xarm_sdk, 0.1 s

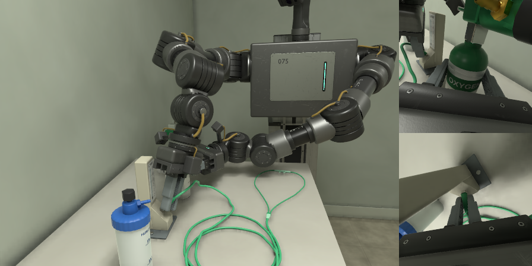R 711 -328 908, 30 -22 -93, -86 36 -36, 11. L 556 -355 932, 70 -71 -5, -71 -71 -1, 63. Camera 1290 -133 1229, -94 -20 -26, -19 98 -4
right.set_servo_cartesian([710.8, -327.6, 908.2, -158.5, -4.4, -114.8])
right.set_gripper_position(83)
left.set_servo_cartesian([555.9, -355.2, 932.3, -171.5, -87.3, -53.6])
left.set_gripper_position(488)

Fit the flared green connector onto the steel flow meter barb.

right.set_servo_cartesian([709.8, -325.5, 912.9, -158.5, -4.3, -114.7])
right.set_gripper_position(261)
left.set_servo_cartesian([556.0, -355.5, 932.3, -159.2, -87.2, -65.9])
left.set_gripper_position(783)
